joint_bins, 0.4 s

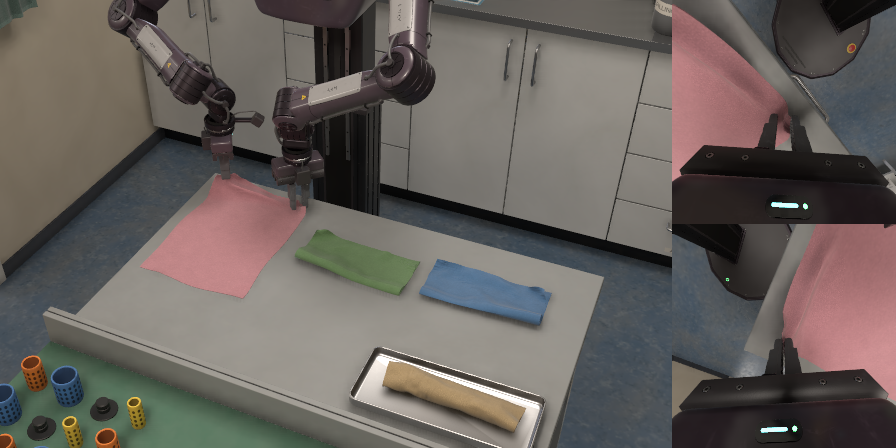R joints 29 39 -68 108 -82 -48 24, 294 -131 893, -1 -1 -100, 85 52 -2, 2. L joints 61 21 -115 101 -59 -35 31, 284 55 854, 4 0 -100, -70 71 -2, 18. Torso joints 906. Base. Camera 1716 819 2069, -71 -33 -62, -41 91 -1

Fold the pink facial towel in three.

128 128 128 128 128 128 128 7 128 127 129 125 127 131 126 23 128 128 128 128
